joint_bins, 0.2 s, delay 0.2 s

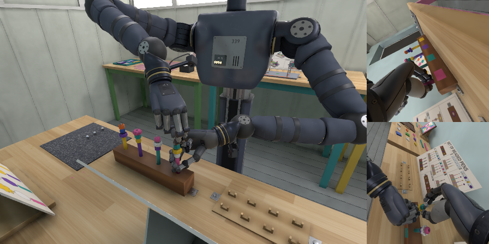R joints 113 30 -119 110 -105 33 -139, 521 -10 152, 6 3 -100, 64 77 6, 21, tips 15 29 124, 23 65 125, 7 65 125, -10 40 66, -22 39 59. L joints 38 37 -72 116 -15 -29 -16, 533 -4 65, 96 -11 -26, 12 99 0, 0, tips 14 -40 123, 24 -54 126, 5 -50 124, -10 -43 56, -22 -42 51. Torso joints 710. Base. Camera 885 204 407, -79 -41 -46, -45 89 -3

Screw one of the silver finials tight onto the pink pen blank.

128 128 128 128 128 128 128 55 128 128 128 128 128 128 128 128 128 128 128 128 128 128 128 128 128 128 128 128 128 128 0 128 128 128 128 128 128 128 128 128 128 128 128 128 128 128 128 128 128 128
